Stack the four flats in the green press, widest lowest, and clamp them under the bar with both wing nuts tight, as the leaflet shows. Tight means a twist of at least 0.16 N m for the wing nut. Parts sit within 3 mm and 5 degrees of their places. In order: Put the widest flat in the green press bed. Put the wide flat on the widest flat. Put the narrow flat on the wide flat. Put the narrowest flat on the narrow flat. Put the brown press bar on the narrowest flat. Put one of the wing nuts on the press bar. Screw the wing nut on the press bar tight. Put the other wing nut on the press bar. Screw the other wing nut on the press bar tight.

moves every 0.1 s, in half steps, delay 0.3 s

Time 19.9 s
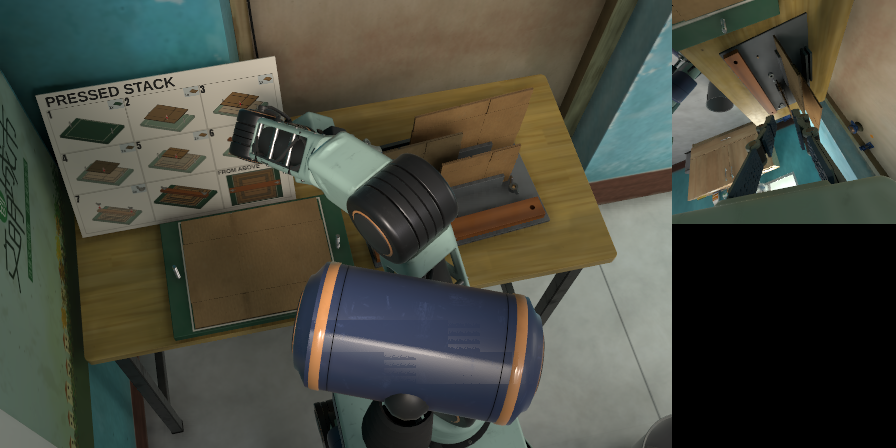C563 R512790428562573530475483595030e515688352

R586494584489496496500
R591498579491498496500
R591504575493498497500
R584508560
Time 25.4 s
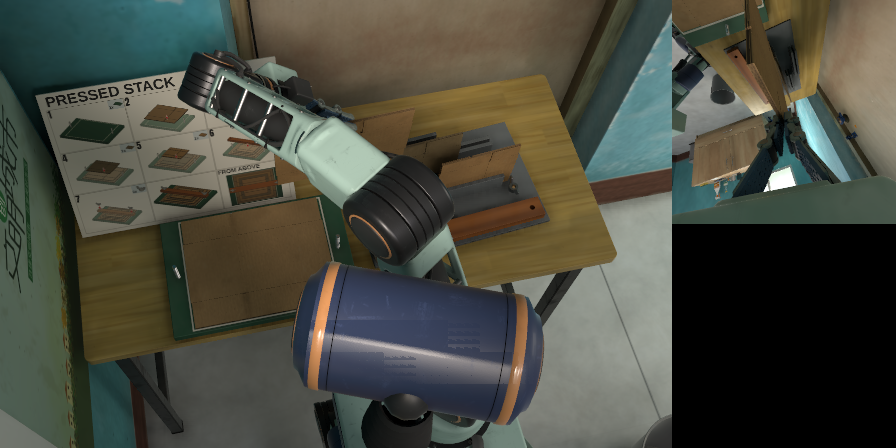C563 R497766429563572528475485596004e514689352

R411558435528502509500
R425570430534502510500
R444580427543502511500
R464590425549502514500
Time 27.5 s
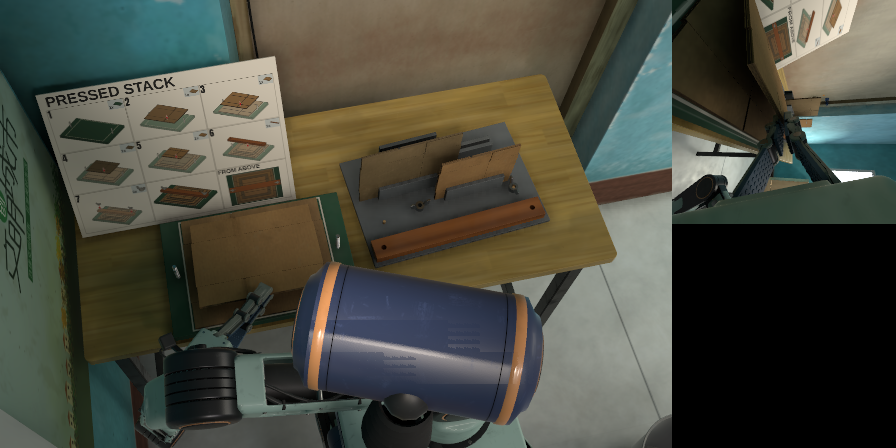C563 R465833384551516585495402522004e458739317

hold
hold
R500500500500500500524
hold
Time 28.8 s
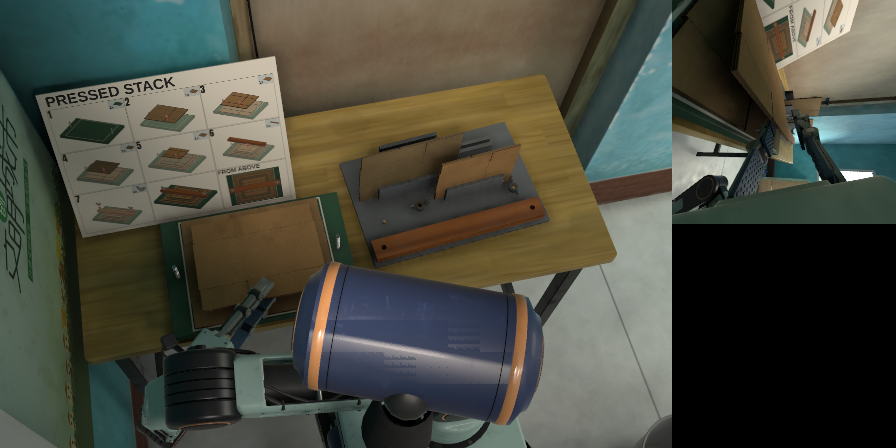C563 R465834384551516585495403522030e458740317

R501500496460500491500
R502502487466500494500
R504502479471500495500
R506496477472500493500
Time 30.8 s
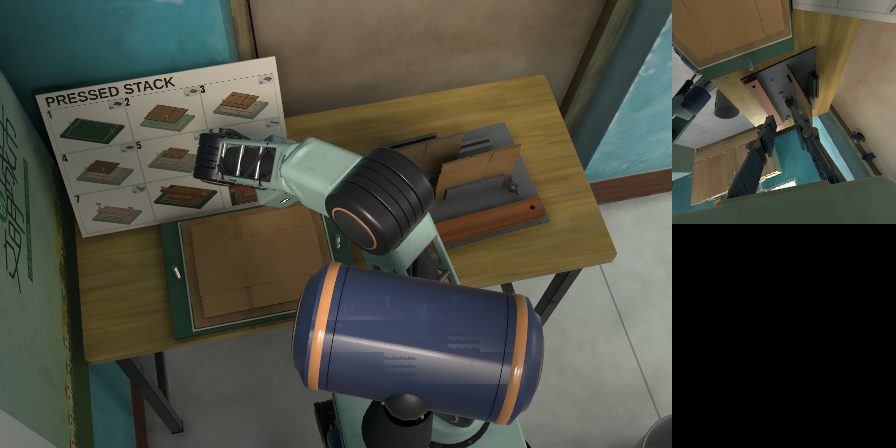C563 R497797421559575529474484595030e510692357

R584506562493496497500
R571512546
R550512528
R531508515
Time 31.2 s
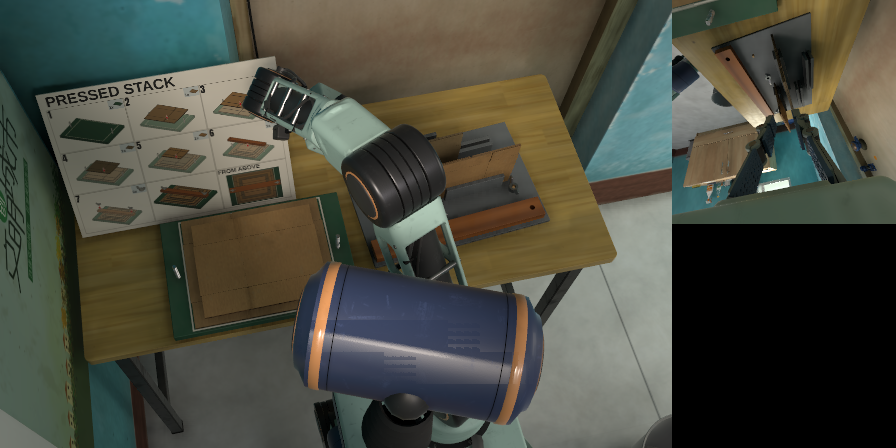C563 R516795440561577519473498596030e514694366

R514504508
hold
hold
hold
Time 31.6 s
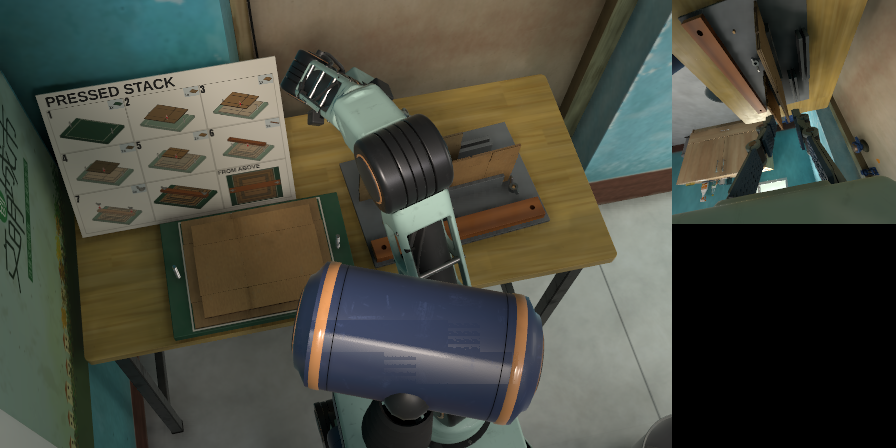C563 R530797449562577518472501596030e517695370

hold
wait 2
R502516498
R502532498
R502544498
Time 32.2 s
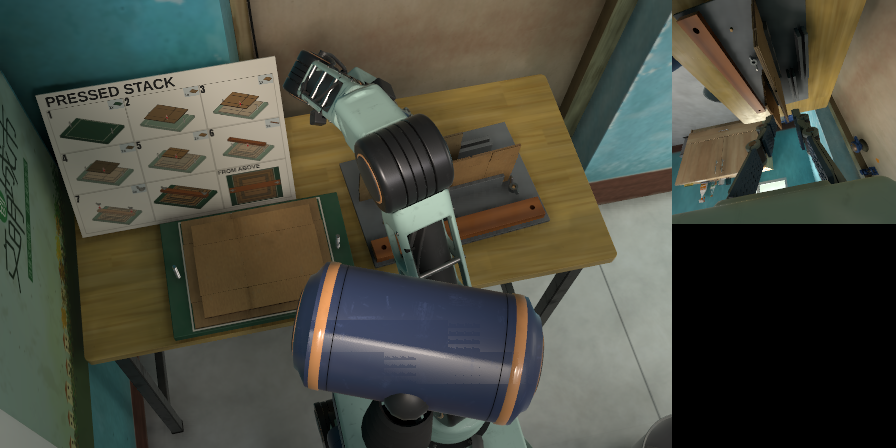C563 R531797449562576518471500596030e517695370

R500546498
R500538500
R500524500
R500512500
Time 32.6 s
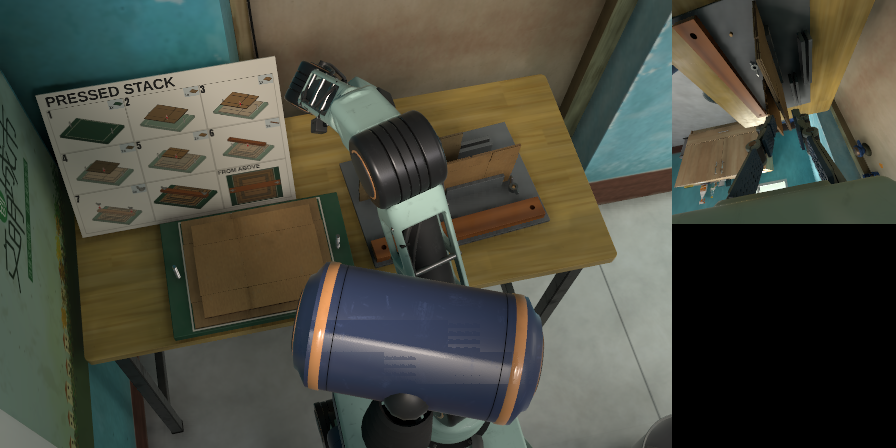C563 R531804449562576518471500596030e515696372

hold
hold
R500500500500500502470
hold
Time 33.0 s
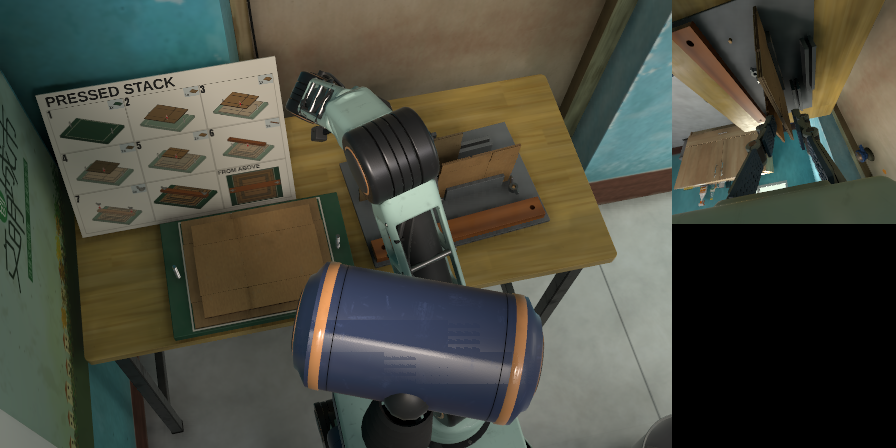C563 R531809449562576518471500596030e513698375

hold
hold
hold
hold
R500496500
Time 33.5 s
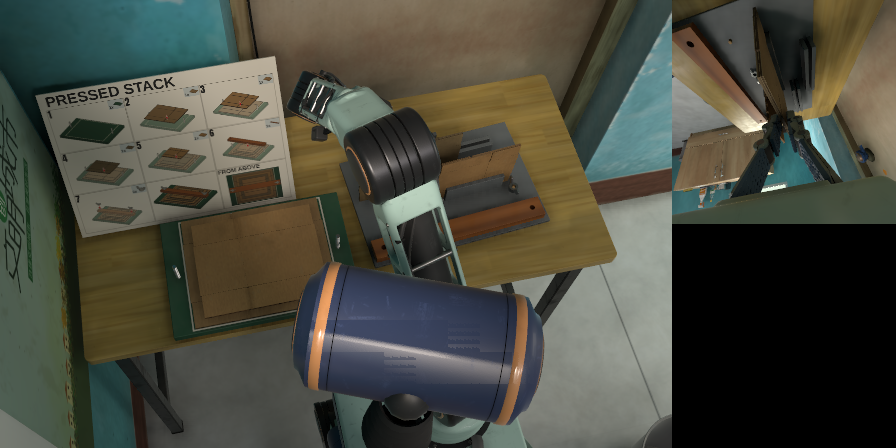C563 R531809449561577519471500596013e514698375

R500474500
R500446500
R501414494504500501500
R504392489506500501500
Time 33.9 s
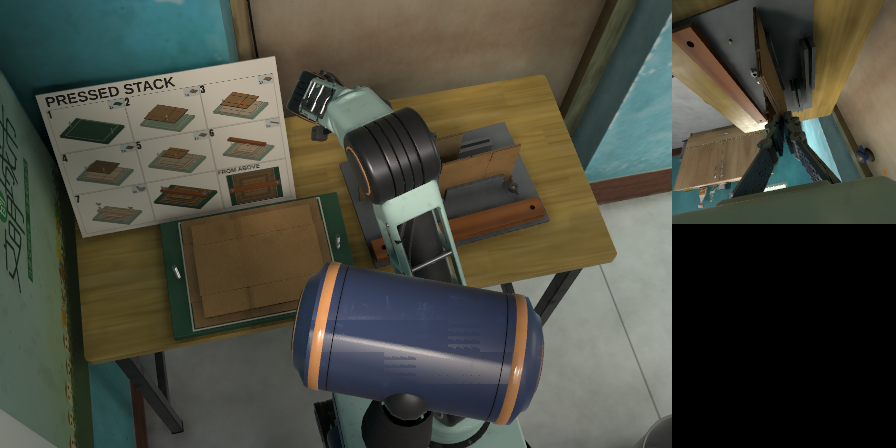C563 R531809449561577519471500596004e514698374

R505378483511500502500
R498376478513500504500
R470398469
R436426463500502498500
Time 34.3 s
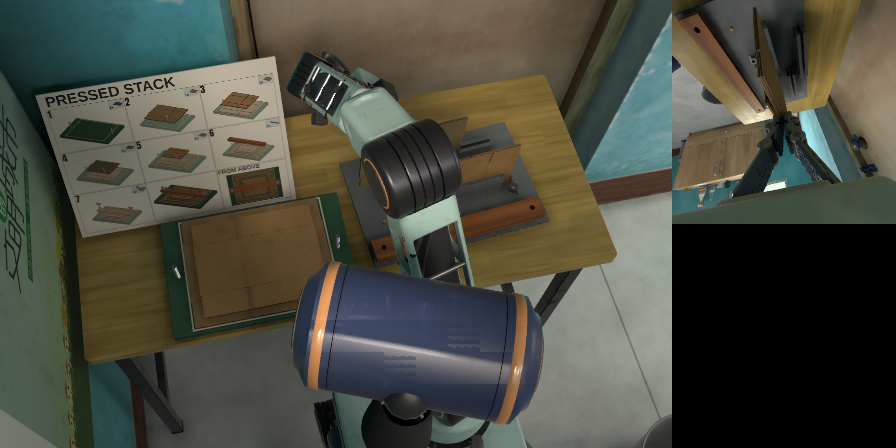C563 R531792448561577521471497596004e520692365

R404468460493502495500
R387504457491504496500
R384528452498504498500
R383534446506504501500
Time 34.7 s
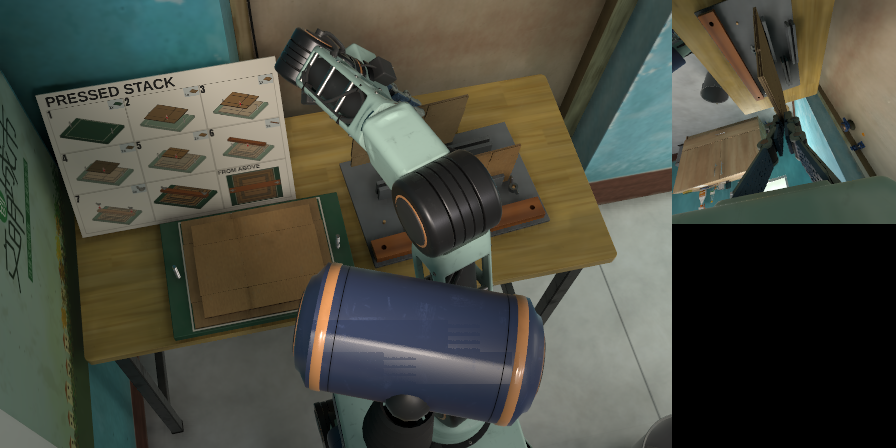C563 R525769441559577526471491595004e526686352

R388532441513504504500e449514497
R390534440515504505500
R394540440519506507500
R397546435526506508500
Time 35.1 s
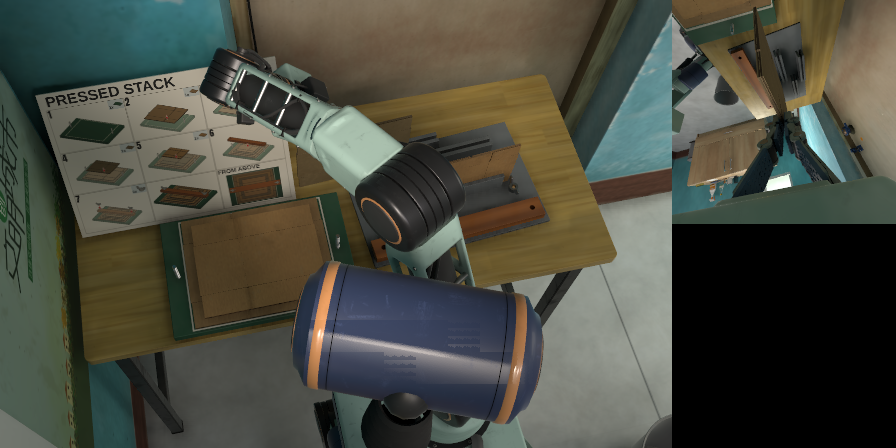C563 R501772431561576523473492596004e516689356

R409554433534504508500
R420564429543502511500
R442578427551502513500
R465586429558502516500
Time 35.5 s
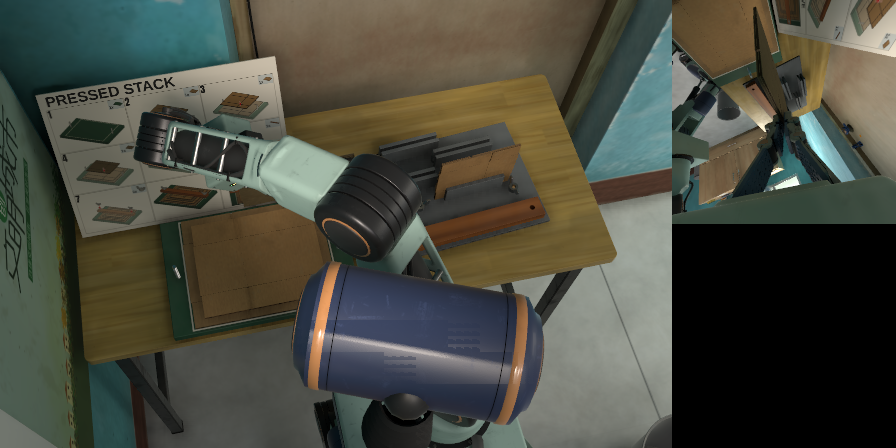C563 R477781418559574533478476594004e505693354

R484590436560500516500
R494592442560500516500
R499594451557500514500
R501588461551500513500
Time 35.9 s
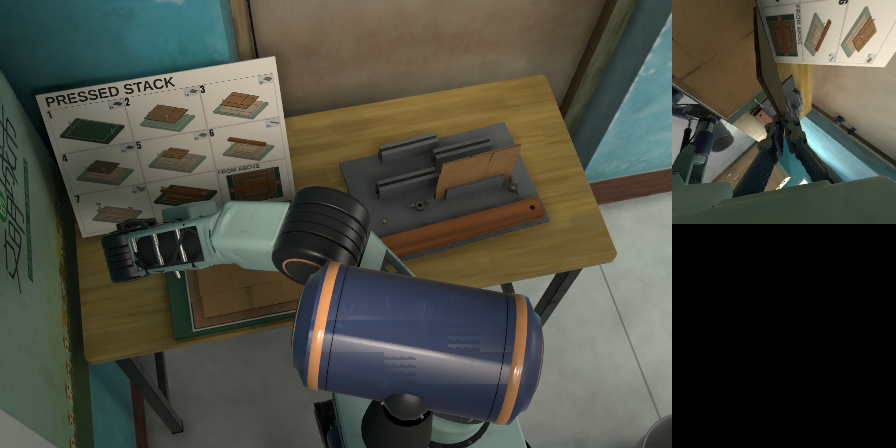C563 R464797402554561558482441579004e492698346

R503584473543500513500
R503578481536500510500
R502560489526500508500
R501538494515500505500
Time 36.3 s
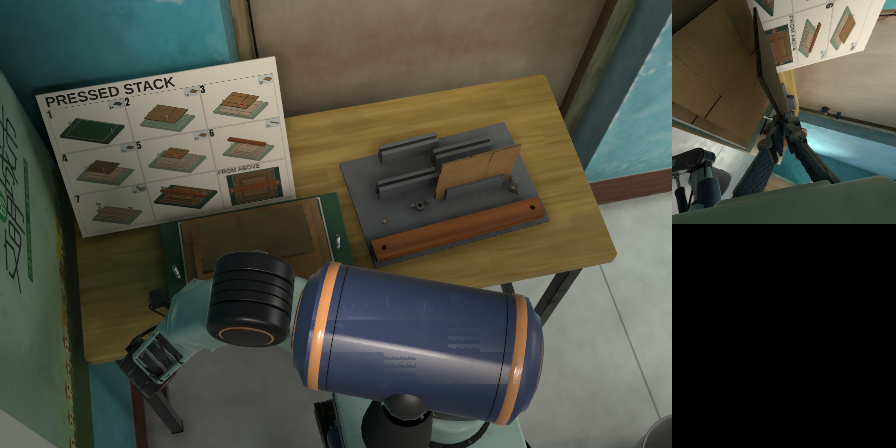C563 R464815392549539578488414550004e471715333

R501518496507500503500
hold
hold
hold
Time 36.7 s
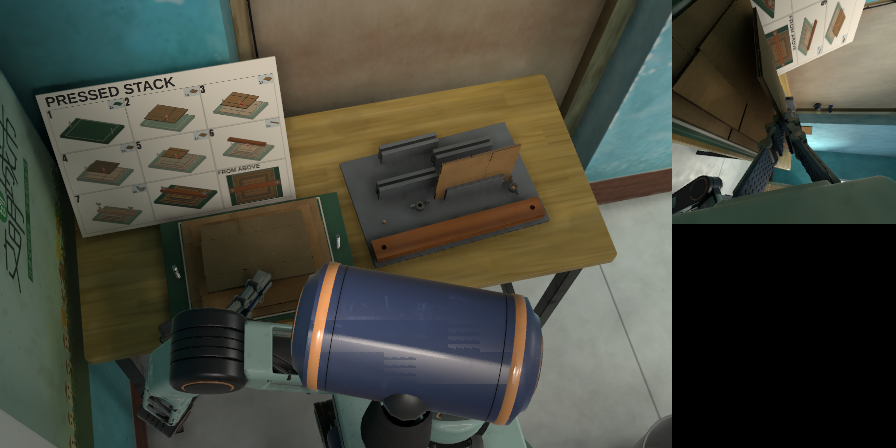C563 R464830388547521586494404527004e460733326

R502506500
R502510500
hold
hold
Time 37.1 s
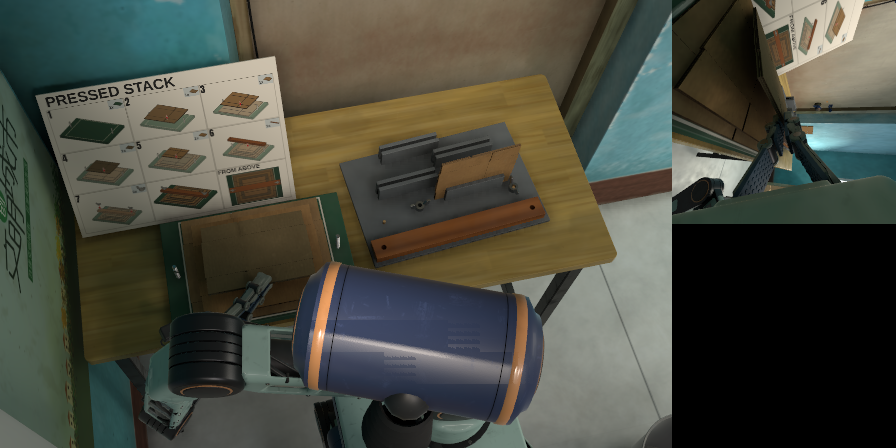C563 R464831388547521586494404526004e459734325

hold
R500500500500500500524
hold
hold
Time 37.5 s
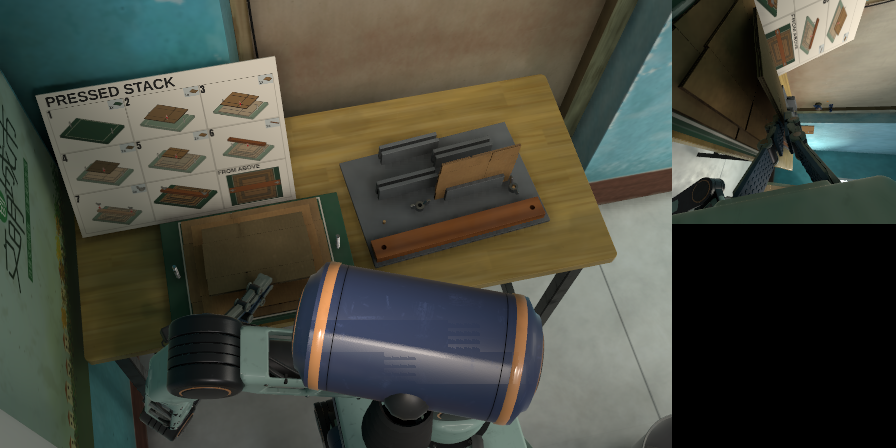C563 R464832388547520586495404526004e459735325

hold
hold
hold
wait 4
R500502500494500499500
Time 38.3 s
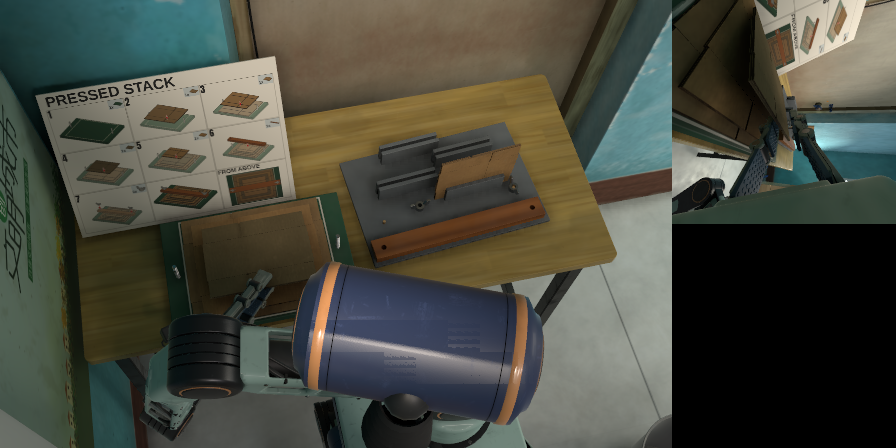C563 R464832388547520586495404526029e459735325

R498502500481500497500
R498500502470500493500
R501500504464500492500
R502502500462500493500
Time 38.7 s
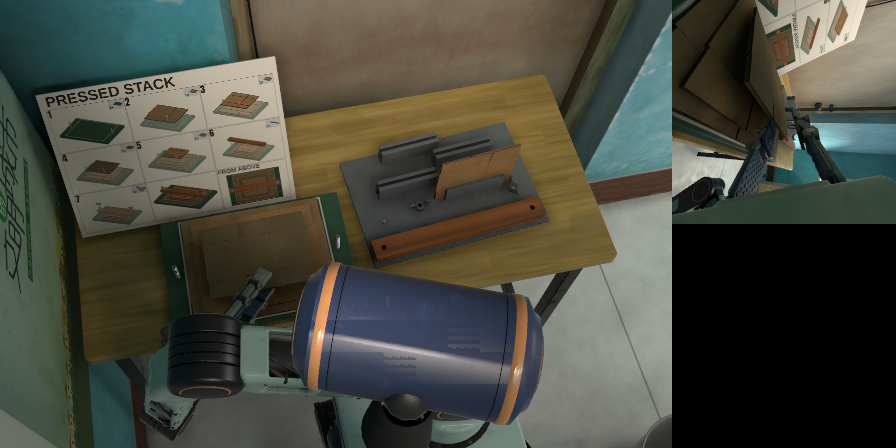C563 R464833388547522586494404527030e459734326

R504502487466500492500
R502502479470500493500
R504498477473502495500
R509474484468502493500
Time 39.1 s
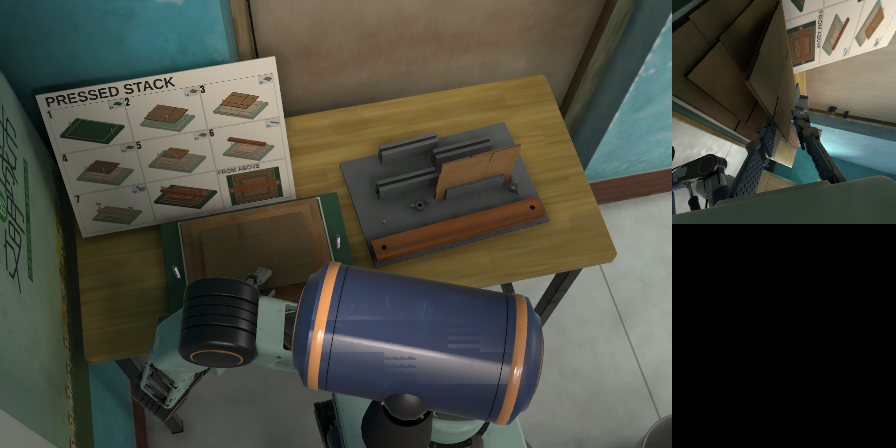C563 R464833388548540578489414550030e464724334

R515438495464500492500
R532420519464500492500
R557430549464498490500
R577444569466498490500
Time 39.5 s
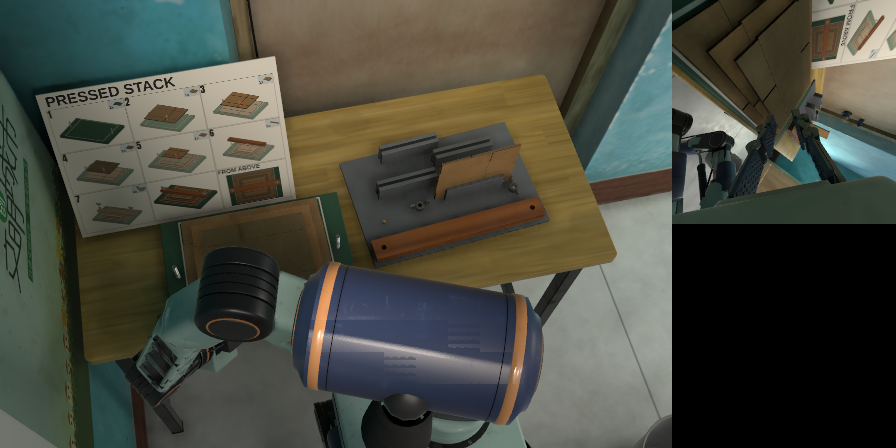C563 R465831384551554567485428568030e471716340

R587452576468498490500
R589458576470498491500
R592464573472498493500
R598470570476498492500
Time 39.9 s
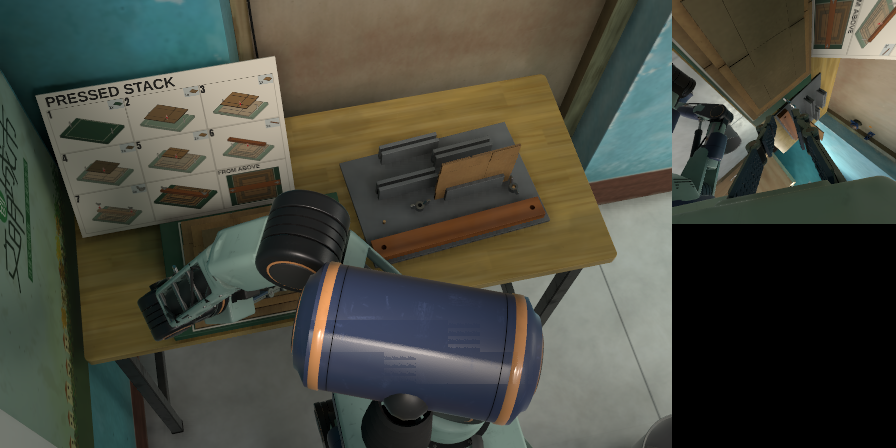C563 R477816393553567552480450584030e491699349

R599476568479496494500
R602480569481496493500
R605482567482498493500
R605486563485498495500
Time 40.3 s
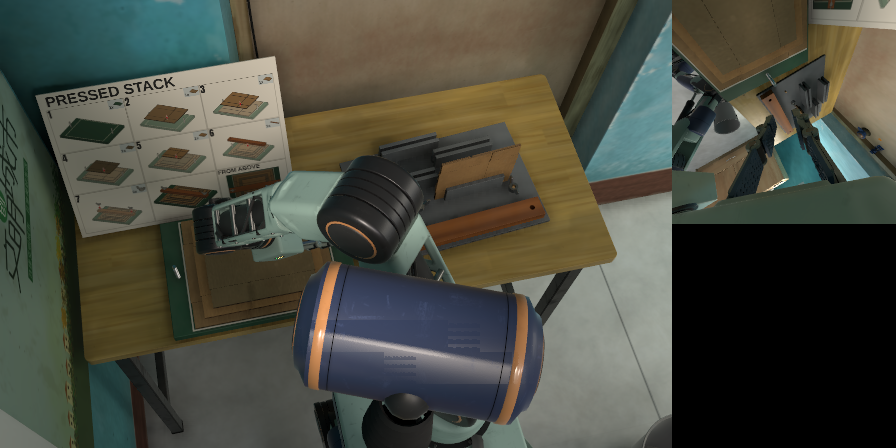C563 R497808409557573538477470593030e508691354

R607486564485498495500
R605488565485498495500
R605490565485498495500
R605494563487498496500
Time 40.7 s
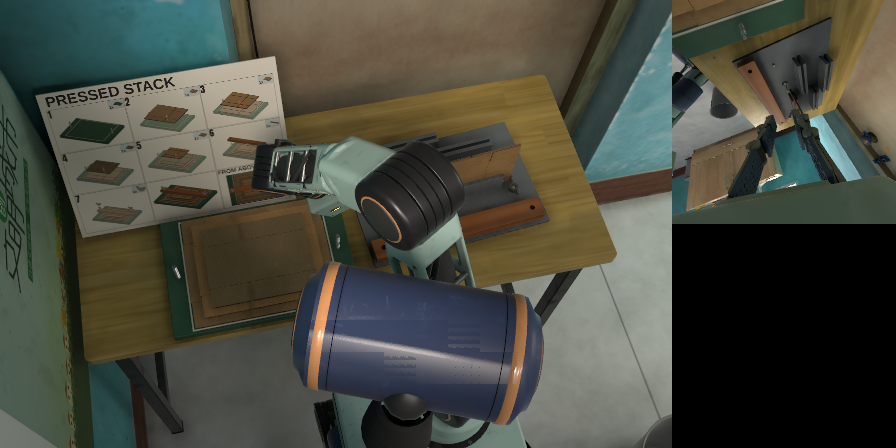C563 R519804423559576528474485595030e519689357

R605498563491498497500
R597504556495498497500
R583510546
R561512534
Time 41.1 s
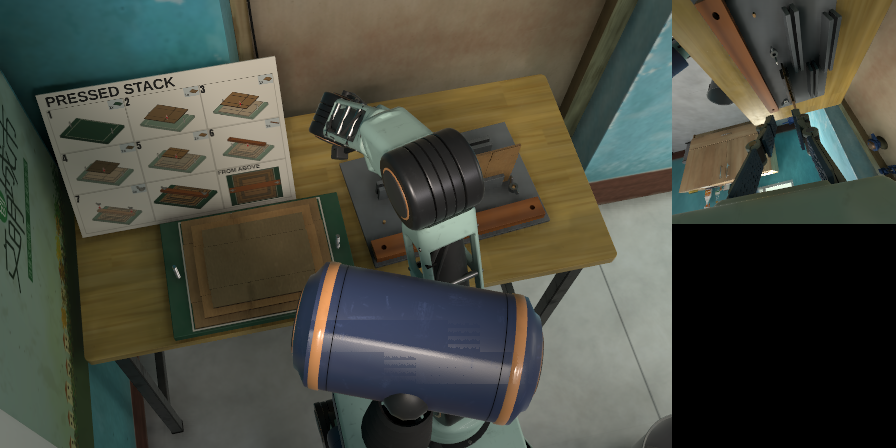C563 R542802437561577519473497596030e524690363

R539510524
R519506513
R507502507
hold
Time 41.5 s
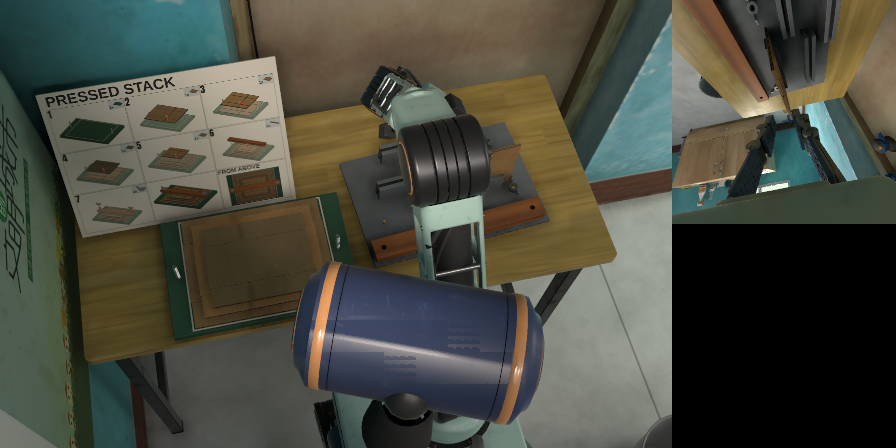C563 R561804447562577517472500596030e528692370

hold
hold
hold
hold
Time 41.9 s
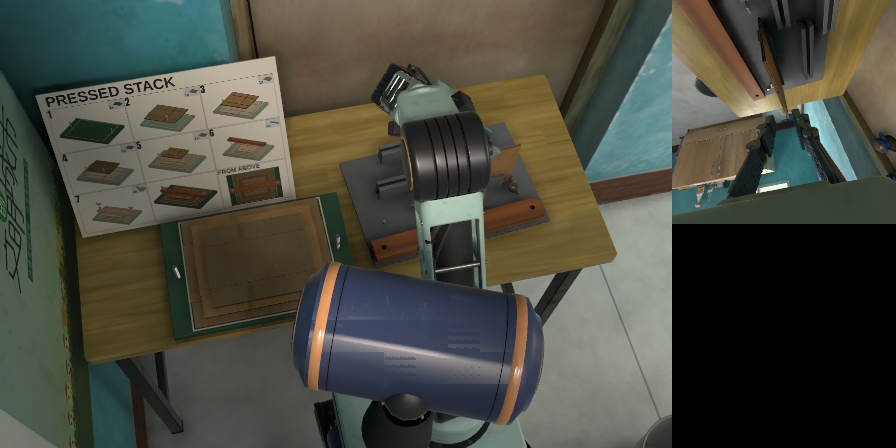C563 R564804449562577518472500596030e528693371

hold
R500516500498498500500
R498534502e483512519
R498546502e480516526
R498544500
R500536500
